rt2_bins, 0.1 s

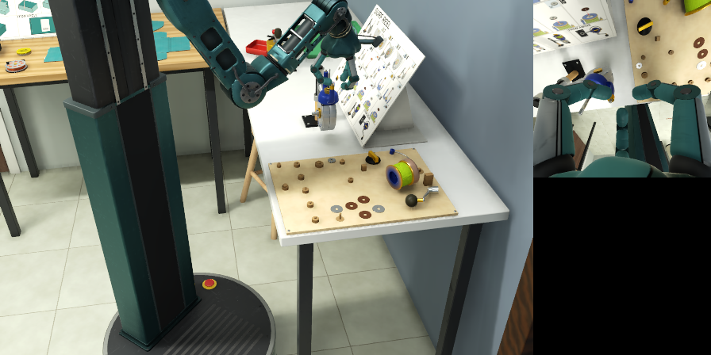R 265 401 209, -2 2 -100, 4 -100 -2, 33, tips 0 -25 136, 21 12 137, -22 13 136. Base. Camera 910 -818 883, -48 66 -57, 82 57 -3

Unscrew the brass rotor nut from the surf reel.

0 118 137 133 129 127 136 198 128 128 128 128 128 128 128 128 128 128 128 128
